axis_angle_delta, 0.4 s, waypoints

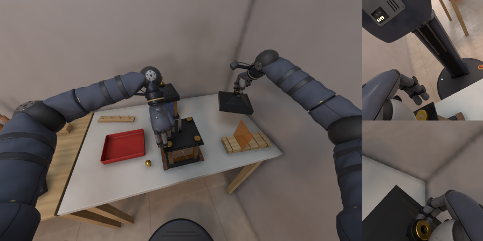R 701 -301 237, 0 0 -100, 99 -11 0, 30, tips 15 23 124, 23 69 125, 6 68 126, -10 43 56, -22 42 51. L 416 78 210, 0 0 -100, 94 34 0, 34, tips 15 -23 124, 23 -71 126, 6 -71 125, -10 -40 66, -21 -39 60. Base. Head 0 45. Camera 133 0 591, 71 0 -71, 0 -100 0

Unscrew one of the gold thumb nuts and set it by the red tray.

right position: 0.9 -3.7 -9.4; rotation: 0.01 0.09 -1.00 2.8; gripper: 1.5; thumb: 0.2 2.4 -0.7; index: -0.1 -1.3 -0.3; middle: 0.0 -1.1 -0.4; ring: 0.0 0.0 0.0; little: 0.1 0.0 0.0
left position: 0.0 -2.1 -0.5; rotation: 0.01 -0.01 -1.00 35.2; gripper: 3.4; thumb: 0.0 0.0 0.0; index: 0.0 0.0 -0.1; middle: 0.0 0.0 -0.1; ring: 0.0 0.0 0.1; little: 0.0 0.0 -0.1
head: 0.0 0.1
